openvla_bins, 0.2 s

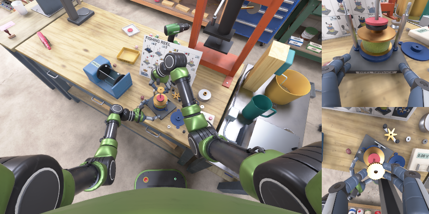R -1 -98 845, 3 46 89, 98 17 -12, 31, tips 0 -25 145, 12 24 146, -12 23 146. L -54 13 972, 67 -31 67, 63 72 -29, 110, tips 0 63 146, 12 -63 147, -12 -64 147. Base. Camera 1802, 0 -46 -89

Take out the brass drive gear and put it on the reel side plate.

149 148 128 128 128 128 34 128 128 128 128 128 128 128 128 128 128 128 128 128 128 128 223 128 128 128 128 128 128 128 128 128 128 128 128
